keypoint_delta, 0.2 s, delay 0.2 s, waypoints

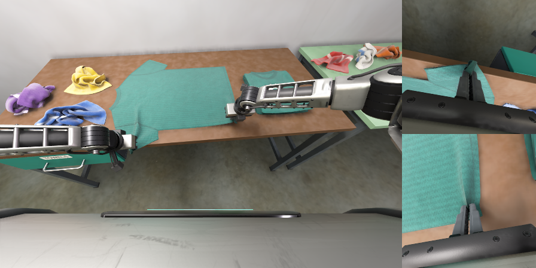R 154 507 414, -4 93 37, 100 1 9, 5. L -295 506 260, -4 93 37, -100 -1 -9, 3. Base. Head 0 58. Camera 1340, 0 85 53, 100 0 0

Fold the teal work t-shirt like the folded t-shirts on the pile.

R503500460495500499504500500 L504500460504500500495500500 E500500
